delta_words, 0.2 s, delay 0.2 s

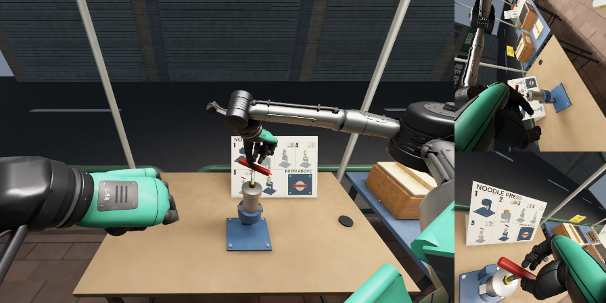R 83 336 497, 0 100 1, 67 -1 75, 16, tips 13 29 125, 24 58 126, 6 63 127, -10 40 58, -22 41 52. L -120 266 215, -12 86 49, -97 1 -25, 11, tips 15 -28 124, 15 -65 125, 6 -43 74, -10 -40 66, -21 -39 60. Base. Head -30 31. Camera 700, 0 52 85, 100 0 0

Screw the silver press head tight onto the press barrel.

R left 1 up 11 near 1 ccw 41 open 12t502496500i500510500m500505499r500500505l501500504 L left 1 open 1t500500500i500500500m500500500r500500499l500500500 B500500500
